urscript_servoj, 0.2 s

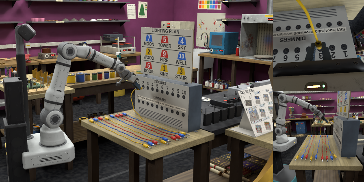R joints -9 11 104 11 19 -14, 674 115 1092, 70 18 -69, -25 97 0, 17. Torso joints 416. Base. Camera -300 -2013 1587, 40 89 -22, 91 -41 0
servoj([-0.1635, 0.1920, 1.8192, 0.1890, 0.3350, -0.2421])
rq_move(216)
set_torso([0.416])
set_base([0.000, 0.000, 0.0000])

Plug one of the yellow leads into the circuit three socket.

servoj([-0.1687, 0.2044, 1.8115, 0.1430, 0.3295, -0.1847])
rq_move(235)
